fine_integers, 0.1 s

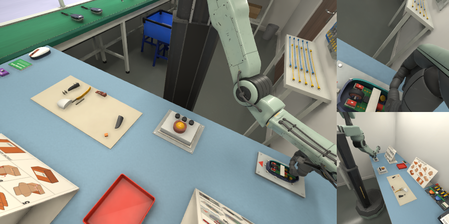R 507 411 39, 0 0 -100, -84 55 0, 0, tips 22 48 129, 25 63 131, 8 52 88, -13 49 78. Base. Camera 766 -152 621, -64 6 -76, -4 99 11
50662,41136,3938,14901,-27647,15,0,2193,4759,12894,2502,6311,13095,796,5203,8787,-1320,4859,7843,0,0,0

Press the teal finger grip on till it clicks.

50667,41147,3422,14894,-27648,17,0,2208,4853,12884,2516,6075,12990,796,5203,8387,-1319,4859,7443,27,1,-1
